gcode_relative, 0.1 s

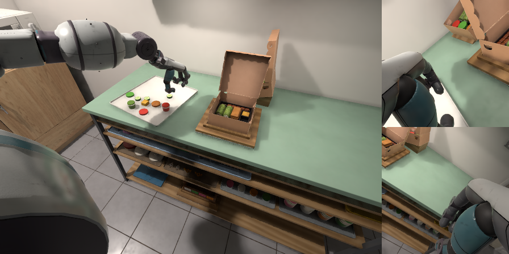R 521 -250 292, 1 0 -100, 93 38 1, 22, tips 21 36 153, 30 80 154, 6 79 154. L 689 597 101, 1 -11 -99, -100 1 -2, 26, tips 24 -25 134, 25 -88 135, 9 -54 93. Base. Head 44 44. Camera 216 57 539, 52 50 -69, 69 -72 0

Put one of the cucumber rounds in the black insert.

T2 G91 G1 X3.0 Y21.1 Z-7.6 A0.9 B0.0 C1.4 S24.3
